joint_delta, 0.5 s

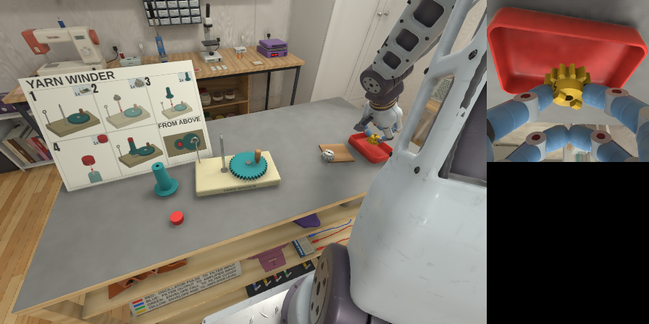R joints 42 19 120 -56 24 -2, 670 -439 73, 8 -54 -84, 99 15 0, 21, tips 19 -18 147, 18 19 146, -18 7 142, -18 -6 142. Torso joints 314. Camera 318 162 451, 68 -24 -69, -34 -94 0

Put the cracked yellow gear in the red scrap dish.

R501535515391475623485t500512495i500483494m500496498r500504498
